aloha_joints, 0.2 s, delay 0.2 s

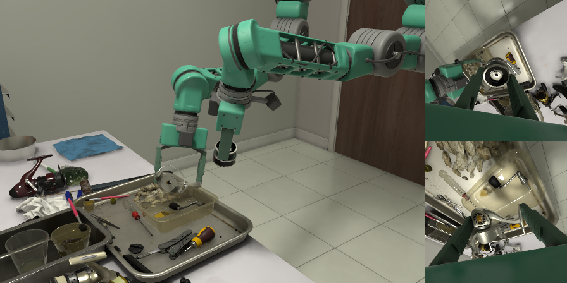R joints -19 8 39 50 155 94 102, 582 -25 105, 27 15 -95, -90 38 -20, 97. L joints -1 14 67 22 151 135 94, 559 143 239, -8 -35 -93, 65 69 -32, 46. Torso joints 337. Base. Camera 1043 808 568, -53 -77 -35, -82 57 -1
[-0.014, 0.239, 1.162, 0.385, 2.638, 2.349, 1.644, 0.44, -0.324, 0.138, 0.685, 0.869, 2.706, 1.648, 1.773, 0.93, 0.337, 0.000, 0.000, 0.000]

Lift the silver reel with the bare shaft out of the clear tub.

[-0.032, 0.548, 0.960, 0.291, 2.590, 2.498, 1.637, 0.35, -0.371, -0.097, 0.766, 1.123, 2.785, 1.452, 2.098, 0.84, 0.336, 0.000, 0.000, 0.000]
